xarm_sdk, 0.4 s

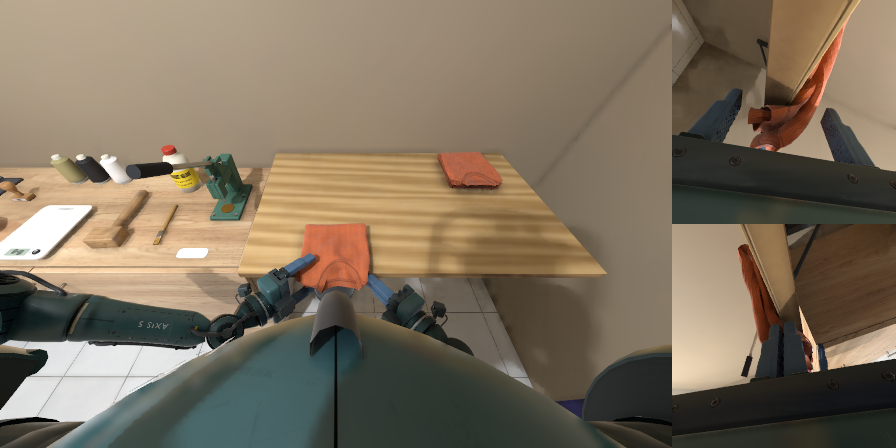R 354 -84 792, 80 59 -13, -17 0 -99, 3. L 376 63 790, 69 -71 -18, 24 -1 97, 86. Base. Head 0 49. Camera 107 0 1278, 66 0 -75, 0 -100 0
right.set_servo_cartesian([353.6, -83.5, 792.5, -97.7, 5.8, -54.6])
right.set_gripper_position(24)
left.set_servo_cartesian([376.4, 62.8, 789.8, 100.2, 9.2, 45.8])
left.set_gripper_position(665)
base.move(0.0, 0.0, 0.0)
head.move(0.0, 48.7)

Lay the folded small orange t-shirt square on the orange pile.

right.set_servo_cartesian([353.7, -83.5, 792.3, -97.7, 5.8, -54.6])
right.set_gripper_position(0)
left.set_servo_cartesian([374.4, 63.8, 794.9, 98.9, 7.9, 45.5])
left.set_gripper_position(562)
base.move(0.2, 0.0, 0.0)
